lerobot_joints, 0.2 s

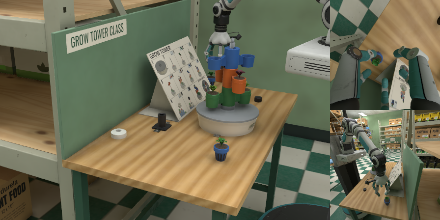R joints 19 56 74 0 50 -108, 673 -212 140, -1 1 -100, 2 100 1, 75, tips 0 -45 146, 44 -14 147, 27 37 146, -27 37 146, -43 -14 146. Torso joints 713. Base. Camera -341 1500 655, 58 -73 -37, -78 -62 2
{"j1.pos": 19.2, "j2.pos": 56.1, "j3.pos": 74.0, "j4.pos": 0.2, "j5.pos": 50.4, "j6.pos": -107.9, "grip.pos": 48, "thumb_x.pos": 0.0, "thumb_y.pos": -45.3, "thumb_z.pos": 146.5, "index_x.pos": 43.5, "index_y.pos": -13.9, "index_z.pos": 146.8, "middle_x.pos": 26.8, "middle_y.pos": 37.0, "middle_z.pos": 146.1, "ring_x.pos": -27.2, "ring_y.pos": 36.8, "ring_z.pos": 146.1, "little_x.pos": -43.0, "little_y.pos": -13.8, "little_z.pos": 146.2, "t1.pos": 712.8, "forward.pos": 0.0, "left.pos": 0.0, "turn_left.pos": 0.0}

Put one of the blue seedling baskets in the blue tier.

{"j1.pos": 18.6, "j2.pos": 62.7, "j3.pos": 65.2, "j4.pos": -0.3, "j5.pos": 51.8, "j6.pos": -110.6, "grip.pos": 48, "thumb_x.pos": 0.0, "thumb_y.pos": -45.6, "thumb_z.pos": 146.5, "index_x.pos": 44.1, "index_y.pos": -14.4, "index_z.pos": 146.6, "middle_x.pos": 26.8, "middle_y.pos": 37.2, "middle_z.pos": 146.1, "ring_x.pos": -27.4, "ring_y.pos": 36.9, "ring_z.pos": 146.1, "little_x.pos": -43.2, "little_y.pos": -13.9, "little_z.pos": 146.2, "t1.pos": 712.8, "forward.pos": 0.0, "left.pos": 0.0, "turn_left.pos": 0.0}
